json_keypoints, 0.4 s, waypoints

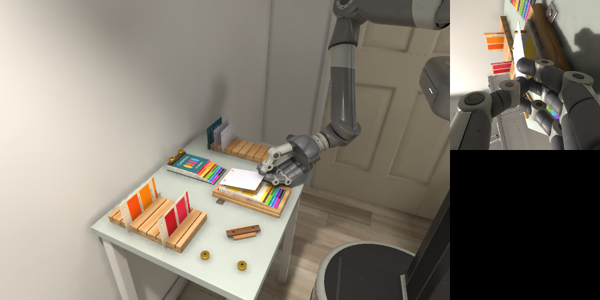R 525 154 68, 71 61 -36, -33 -16 -93, 0, tips 0 -6 174, 30 -2 173, 0 12 179, -30 -2 174. Base. Camera 369 869 599, 32 -79 -53, -93 -37 -1
{"arm": {"points": [440.3, 80.4, 110.7, 528.3, 155.4, 77.1, 521.6, 152.3, 58.6], "thumb": [0.0, -5.7, 174.4], "index": [30.3, -2.1, 173.3], "middle": [0.0, 12.1, 178.6], "ring": [-30.3, -1.9, 173.5]}, "base": [0.0, 0.0, 0.000]}

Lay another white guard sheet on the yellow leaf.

{"arm": {"points": [445.9, 81.3, 112.6, 531.5, 156.5, 73.7, 523.5, 153.5, 55.6], "thumb": [0.0, 7.4, 168.0], "index": [30.3, -1.3, 173.3], "middle": [0.0, -9.9, 168.6], "ring": [-30.3, -1.6, 173.5]}}
